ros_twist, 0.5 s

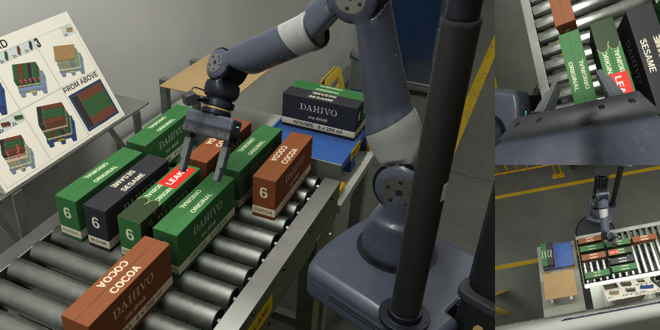R 411 230 1042, -18 52 -83, 94 33 0, 73. Base. Camera -423 886 1699, 62 -59 -52, -69 -73 0

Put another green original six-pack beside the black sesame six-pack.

twist: {linear: {x: -0.017, y: 0.047, z: -0.148}, angular: {x: 0.00, y: 0.00, z: 0.00}}
gripper: {position: 0.073}
cmd_vel: {linear: {x: 0.000, y: 0.000}, angular: {z: 0.000}}
